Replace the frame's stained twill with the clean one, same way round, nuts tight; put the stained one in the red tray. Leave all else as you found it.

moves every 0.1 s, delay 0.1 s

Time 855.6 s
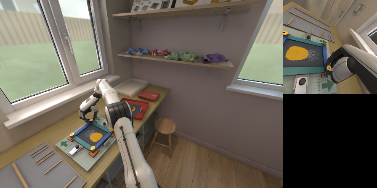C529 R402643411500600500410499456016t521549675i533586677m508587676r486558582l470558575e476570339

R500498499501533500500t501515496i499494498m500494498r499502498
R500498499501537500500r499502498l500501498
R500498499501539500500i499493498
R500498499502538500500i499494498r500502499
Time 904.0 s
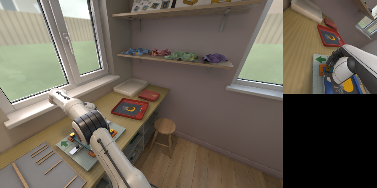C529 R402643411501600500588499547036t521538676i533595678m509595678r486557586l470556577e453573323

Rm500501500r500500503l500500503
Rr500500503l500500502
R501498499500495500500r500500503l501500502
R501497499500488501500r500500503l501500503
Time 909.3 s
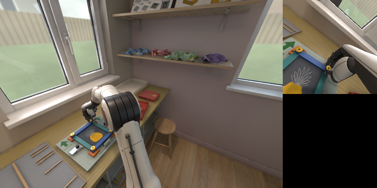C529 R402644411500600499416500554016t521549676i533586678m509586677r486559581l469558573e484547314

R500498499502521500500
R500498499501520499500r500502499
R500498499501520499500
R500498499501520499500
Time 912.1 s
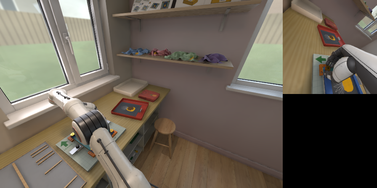C529 R402643411501600500588499547025t522544676i534590678m509590677r486561580l469559572e453572323

Rm500505500r500495506l500498504
Rm500503501r500498509l501498508
Ri500501501r500499507l501499505
Rr500499504l501500504
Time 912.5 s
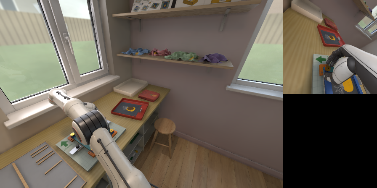C529 R402643411501600500588499547036t521538676i534595678m509595678r486557588l469556579e453572323

Rr500500503l500500502
R501498499500495500500r500500503l500500503
R501498499500488500500
R501497500500478500500
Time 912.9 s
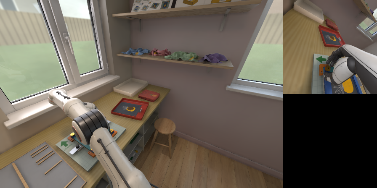C529 R402643411501600500584499555037t521538676i534595678m509596678r486557593l469556584e455569321

R501498500500468501500
R501498499500463501500
R501498498500461501500r500500501
R501498499500459501500
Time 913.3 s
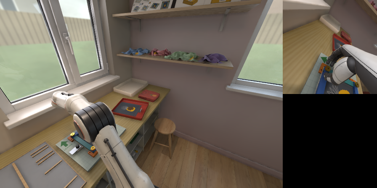C529 R402643411501600499551500586037t521538676i534595678m509596678r486557593l469556584e463558315

R502498499501458502500
R501498499501458502500
R501498499500463502500
R502498500500471502500
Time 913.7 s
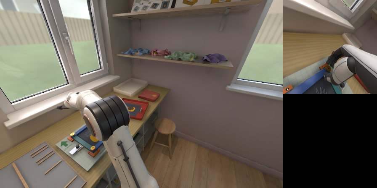C529 R402643410502600500490500600037t521538676i534595678m509596678r486557594l469556584e476547308

R502498501501476502500
R502498500501478501500
R502498500500479501500
R502499500499479501500
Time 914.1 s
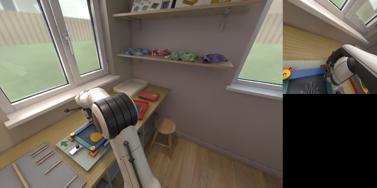C529 R402643410501600500451500587037t521538676i534595678m509596678r486557594l469556584e483545307

R502499501500479501500
R502499501500480501500
R501499500499480501500
R501499500499479501500
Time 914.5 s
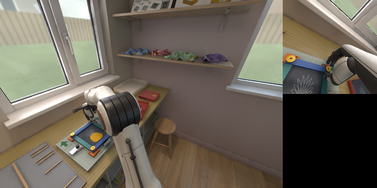C529 R402643410501600501429500570037t521538676i534595678m509596678r486557594l469556584e484545310

R501499501500477501500
R501500500499475501500
R501499500499474501500
R500499500499472501500
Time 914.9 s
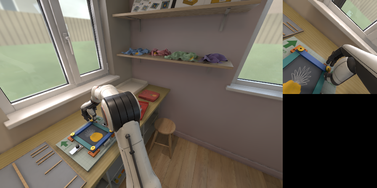C529 R402643410501600501409501541037t521538676i534595678m509596678r486557594l469556584e484548315

R500499500499467501500
R501500500498463501500
R501500500498461501500
R501500500498462500500
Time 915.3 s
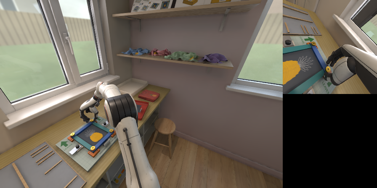C529 R402643410500600501400500490037t521538676i534595678m509596678r486557594l469556584e481556326

R501500500499465500500
R501500499498477500500
R501500499498491500500
hold
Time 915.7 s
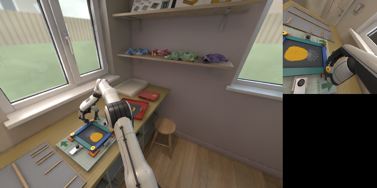C529 R402643411499600501413500450037t521538676i534595678m509596678r486557594l469556584e476572340

hold
hold
hold
R500500499t500503501i500494500m500495500
Rt500509501i500488500m500490500
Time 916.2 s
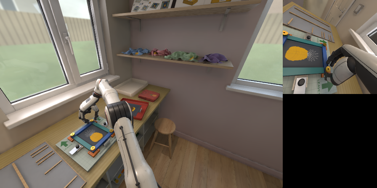C529 R402643411499600500413499450036t521538676i534595678m509596678r486557594l469556584e475572340

R501500499t500511501i500488500m500488500
Rt500507500m500494500
Rt500502499i499498499m500499499
R500500499500502500500t501508497i499495498m500497498r500500498l501500499
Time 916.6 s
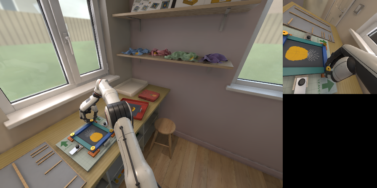C529 R402643410499600500413499450019t521545678i534584679m509586679r486557594l469556584e475572340

R500500499500514500500t502515495i498492497m499494497r500500496l501501496
R501499499500528500500t502519494i498490497m499492497r500500496
R501499499501535500500r500500496l501501496
R501498500501537500500t503518495m500491497r500500496l501501497
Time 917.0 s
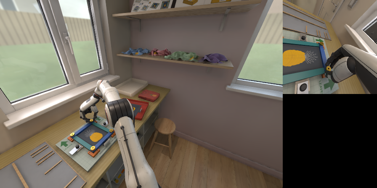C529 R402643410500600499405500470016t521547676i534583678m509585678r486557591l470557581e478565335

R501498499501539500500r500500496l500501497
R501498499502538500500r500501496l500500497
R501498499502532500500r500501496l500500497
R500498499502527500500r499501496l500501497
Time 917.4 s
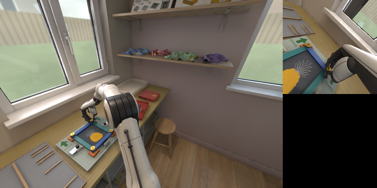C529 R402643411500600499403500526016t521547676i534583678m509585678r486557586l470558577e483552321

R500499499502526500500
R500498498502524500500r499501497l500501497
R500498499501522499500
R500498499501520499500
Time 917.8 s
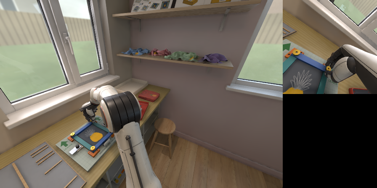C529 R402644411499600499424500564016t521547676i534583678m509585678r486558581l469559573e484546311

R500498499501520499500r500502499
R500498498501520500500
R500498498501521500500
R500498499500522499500m499492496r500502499
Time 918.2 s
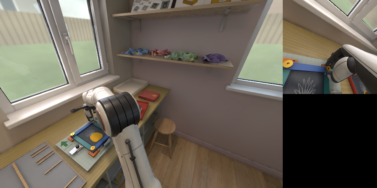C529 R402644411499600500444500583016t521547676i534583678m509585678r486560580l469559572e484545308

R500499499500523499500
R500499499501523499500
R501498500501523499500
R501498500500529498500
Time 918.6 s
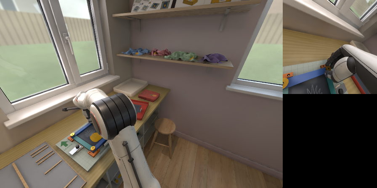C529 R402644410499600500479500598016t520547676i534583678m508585678r486561579l469559572e479546307

R501499500500539498500
R500499499501544499500
R500498499501543499500
R501499500500542498500
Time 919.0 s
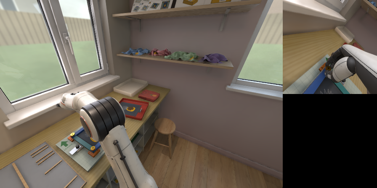C529 R402643411499600501536500593016t521547676i534583678m508585678r486561579l469559572e468553312

R501499500499539498500
R501499500499536499500
R501499499499534499500
R501499499499522499500
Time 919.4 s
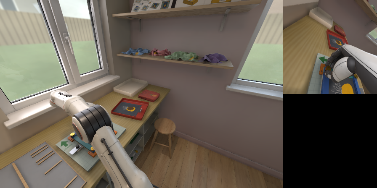C529 R402643411499600501578500563016t521547676i534583678m508585678r486561579l469559572e458565319

hold
hold
hold
Rt501514496i498491497m500493497
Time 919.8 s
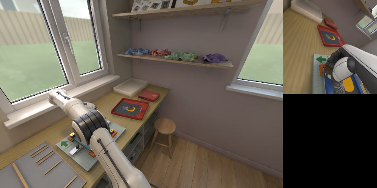C529 R402643411500600500588500547016t521547676i534583678m508585678r486561579l469559572e453573323

Rt500505499i499497499m500497499
Rt500499500i500501500m500501500
Rt500499500
Rt500499500i500502500m500502500
R501499499t500499500i500502500m500503500
Rt500496500i500506500m500505500r500499501l500499501
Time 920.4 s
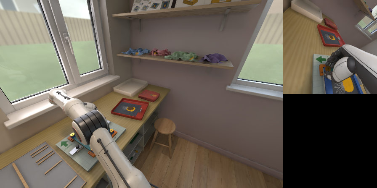C529 R402643411500600500588500547021t521544677i534585679m508587678r486561579l469559572e453573323

Rt501491499i500511499m500509500r500498506l500498505
Rt501493500i500509500m500506500r500498505l501496506
Rt501496500i500505500m500504500r500498509l501498507
Rr500499506
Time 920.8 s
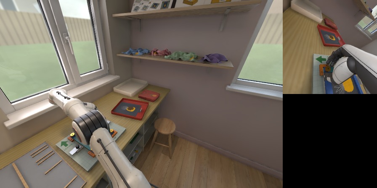C529 R402643411500600500588500547038t521536677i534596678m508595678r486558586l469555578e453573323

Rt500501500r499500505l501500503
Rr500500503l501500502
R501498499500495500500r500500503l500500503
R501497499500488500500
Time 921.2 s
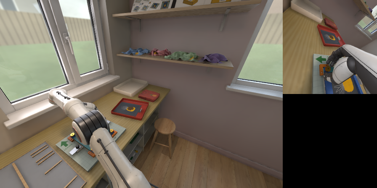C529 R402643410501600500587500550037t521537677i534596678m508596678r486558592l470556582e454571322

R501497500500478500500r500499502l500500502
R501498500500468501500
R501498499500463501500l501500501
R501498498501461501500
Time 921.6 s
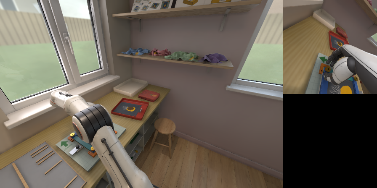C529 R402643411501600499563500578037t521537677i534596678m508596678r486557594l469555584e460562317

R501499499501459501500
R502498499500458501500
R502498499500458502500
R502498500500462502500
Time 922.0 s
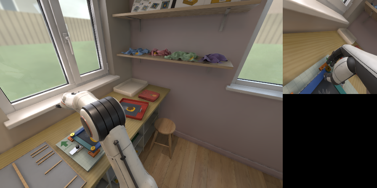C529 R402643410502600499497501600037t521537677i534596678m508596678r486557594l470556584e476547308

R501498500501470502500
R501498500501476502500
R502498500500479502500
R502498501500479501500
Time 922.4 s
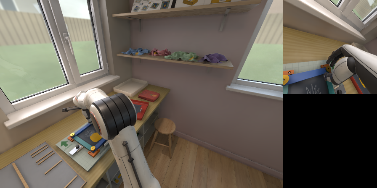C529 R402643410501600500462500592037t521537677i534596678m508596678r486557594l470556584e481545307

R502499501500479501500
R502499500500479501500
R502499501500480501500
R501499500499480501500
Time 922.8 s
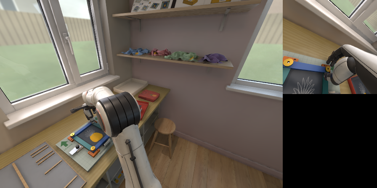C529 R402643410501600501435500576037t521537677i534596678m508596678r486557594l470556584e484545309

R501500500499479501500
R501499501499477501500
R501499500499475501500
R501499500499474501500
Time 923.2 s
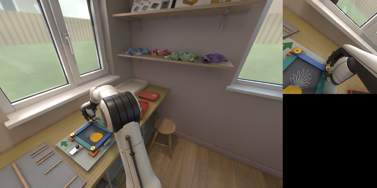C529 R402643411501600501413501550037t521537677i534596678m508596678r486557594l470556585e484547313

R500499500499473501500
R500499500499467501500
R501500500499462501500
R501500500499461501500
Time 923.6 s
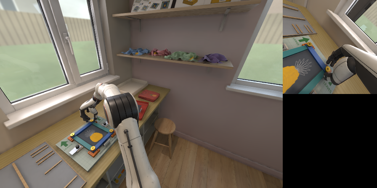C529 R402643411500600502400500498037t521537677i534596678m508596678r486557594l470556585e481556326

R501500500498462500500
R501500500498465500500
R501500499498477500500
hold
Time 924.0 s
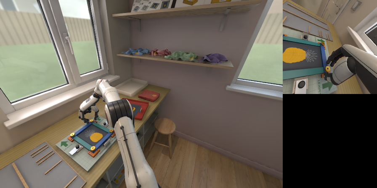C529 R402643411499600501413500451037t521537677i534596678m508596678r486557594l470556585e476571339

hold
R501501499499500499500t500502500i500497500m500499500
Rt500508500i500492500m500493500
R500501500t500512500i500487500m500488500
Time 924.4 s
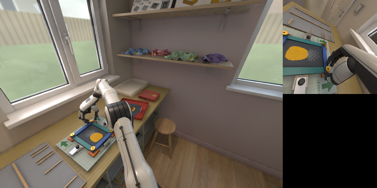C529 R402643410500600500413500450032t521540677i534593678m508594678r486557594l470556585e475572340

Rt500511500i500494500m500488500
Rt500504500i500494500m500495500
R501500499500502500500t500503499i499496499m500500499
R500500499500514500500t501510497i499493498m500497498r500500497l500500498
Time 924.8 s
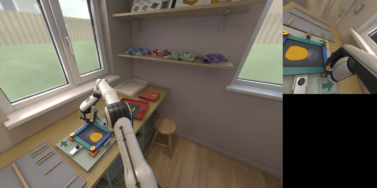C529 R402643411500600500413500450018t521546677i534585679m509585678r486557594l470556585e475573340

R501499499501528500500t502518494i498491497m500493497r500500496l501500496
R501499499501535501500t503520494i498491497m500492497r500500496
R501499499501537501500t504520494i498490497m500491496r500500496l501501496
R501499499501539500500t505519494r500500496l501501496
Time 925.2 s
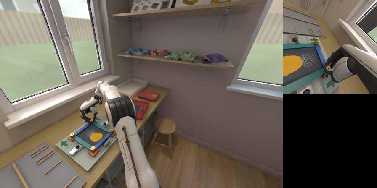C529 R402643411500600499400500497016t519548676i534584678m509585678r486557589l470556580e481557328

R501499499502538500500r500500496
R501498499502532500500r499501496l500501497
R500498499502527500500t507519494m499490496r499501496l500501497
R500499499502526500500
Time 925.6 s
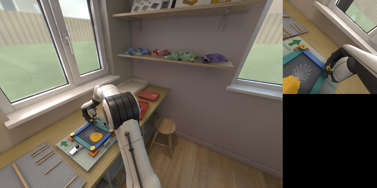C529 R402644411500600499411500545015t518548676i534583678m509585678r486557584l470557576e484549316

R500499499501524500500r500501497l500501497
R500498499501523500500
R500498499501521499500
R500498499501521499500t510519494r499502498l500501499
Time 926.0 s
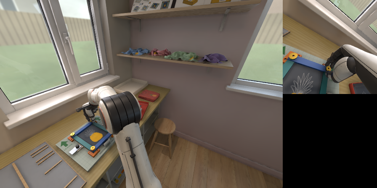C529 R402644411500600499431500573015t517548676i534582678m508586678r486558581l469558573e484546310

R500498499501521499500
R500499499501520499500
R500499500501521499500m500488495r500502499
R500499500501523499500
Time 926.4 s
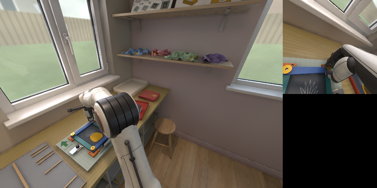C529 R402643410500600499457500590014t520548676i534581678m508587678r485560580l469559572e482545307

R500499499501524500500
R501499499501524500500
R501499500500522499500
R501499500500518499500t502516495i499495498m499485494
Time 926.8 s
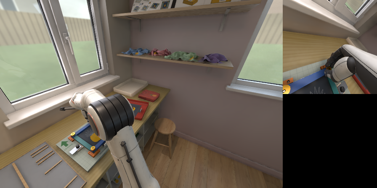C529 R402643411499600500487500599013t524550676i534579677m509588679r486561579l469559572e479546307

R501499500500516499500
R502499499500515499500
R501500499500515499500t500513496i499500500m499484493
R501500499500515499500
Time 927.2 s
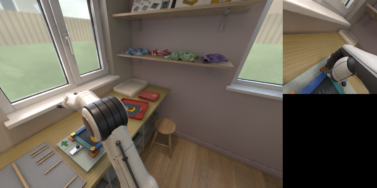C529 R402643411500600500511500599009t526552675i533576676m509588679r486561579l469559572e475548308

R501501499500515499500
R501501498500523499500t499513496
R502501499500534500500
R501502498499539499500
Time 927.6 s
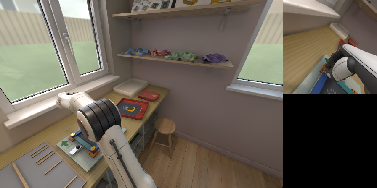C529 R402642411499600501548499588006t525554675i532576676m509586678r486561579l469559572e466554312

R501503498499538499500t498506498i500498499m499487494
R501505498499536499500t498502500i501501501m500495499r500500501l501499501
R500506497498530499500t499500500i501502501m500496499r500499503l501499502
R500506496498517499500t500498501i501503502m500498500r500498505l501498504
